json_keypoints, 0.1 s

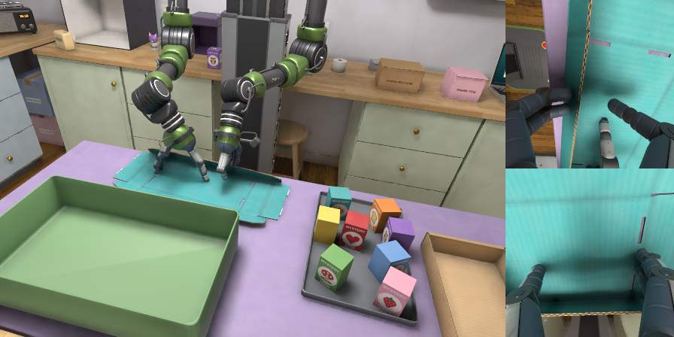R 485 -69 16, 1 -1 -100, -3 -100 1, 126, tips 0 -75 145, 12 74 146, -12 74 146. L 457 63 23, 3 0 -100, 100 -1 3, 46, tips 0 32 130, 12 -31 129, -12 -32 129. Base. Camera 1205 278 577, -81 -15 -57, -23 97 6
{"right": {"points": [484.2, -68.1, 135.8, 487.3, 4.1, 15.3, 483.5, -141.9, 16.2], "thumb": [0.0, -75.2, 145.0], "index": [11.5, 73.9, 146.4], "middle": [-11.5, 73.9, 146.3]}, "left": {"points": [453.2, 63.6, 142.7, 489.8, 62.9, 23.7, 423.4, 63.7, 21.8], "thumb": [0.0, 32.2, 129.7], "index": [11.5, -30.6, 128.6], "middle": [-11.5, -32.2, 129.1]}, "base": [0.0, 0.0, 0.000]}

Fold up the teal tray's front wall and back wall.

{"right": {"points": [480.7, -70.8, 122.9, 480.3, -2.2, 3.0, 479.9, -139.1, 2.7], "thumb": [0.0, -70.7, 146.7], "index": [11.5, 69.0, 147.4], "middle": [-11.5, 70.7, 148.0]}, "left": {"points": [465.6, 62.8, 137.5, 491.7, 62.7, 17.5, 439.9, 63.2, 17.5], "thumb": [0.0, 32.6, 129.6], "index": [11.5, -24.6, 128.6], "middle": [-11.5, -23.3, 127.1]}, "base": [0.0, -0.1, 0.000]}
